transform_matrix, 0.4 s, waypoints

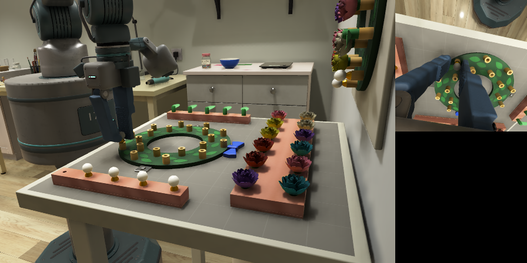R 497 -211 838, 0 0 -100, -7 100 0, 23. Camera 942 -617 1024, -52 80 -31, 84 53 -5
matrix: -0.997 -0.073 -0.001 0.497 -0.073 0.997 0.004 -0.211 0.001 0.004 -1.000 0.838; gripper: 0.023

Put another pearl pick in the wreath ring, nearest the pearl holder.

matrix: -0.995 -0.100 0.001 0.514 -0.100 0.995 0.002 -0.247 -0.001 0.002 -1.000 0.874
